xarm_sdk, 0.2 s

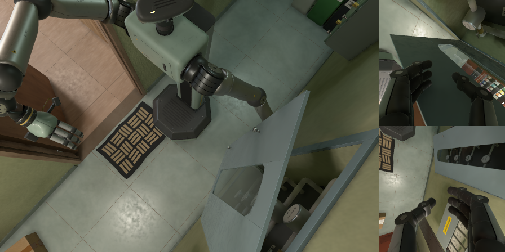R 578 44 1452, -10 59 -80, -34 74 58, 24, tips 0 -22 144, 23 20 146, 0 20 146, -23 20 146. L 30 606 689, 70 -2 -72, 64 46 61, 40, tips 0 30 145, 23 -28 146, 0 -28 147, -23 -28 147. Camera 409 425 2250, -16 -13 -98, -65 76 1
right.set_servo_cartesian([578.1, 44.4, 1451.8, 144.3, 7.5, -160.4])
right.set_gripper_position(159)
right.move_thumb(0.0, -21.6, 144.4)
right.move_index(23.0, 19.8, 146.3)
right.move_middle(0.0, 19.8, 146.3)
right.move_ring(-23.0, 19.8, 146.3)
left.set_servo_cartesian([30.3, 606.3, 688.8, 139.5, 19.4, 109.8])
left.set_gripper_position(268)
left.move_thumb(0.0, 29.6, 144.7)
left.move_index(23.0, -27.7, 146.5)
left.move_middle(0.0, -27.9, 146.6)
left.move_ring(-23.0, -28.4, 146.8)

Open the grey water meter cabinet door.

right.set_servo_cartesian([578.1, 44.3, 1451.8, 144.3, 7.5, -160.4])
right.set_gripper_position(162)
right.move_thumb(0.0, -22.0, 144.5)
right.move_index(23.0, 20.1, 146.4)
right.move_middle(0.0, 20.1, 146.4)
right.move_ring(-23.0, 20.1, 146.4)
left.set_servo_cartesian([46.3, 601.5, 692.4, 141.6, 20.9, 106.3])
left.set_gripper_position(269)
left.move_thumb(0.0, 29.9, 144.6)
left.move_index(23.0, -28.0, 146.5)
left.move_middle(0.0, -28.3, 146.6)
left.move_ring(-23.0, -28.4, 146.7)
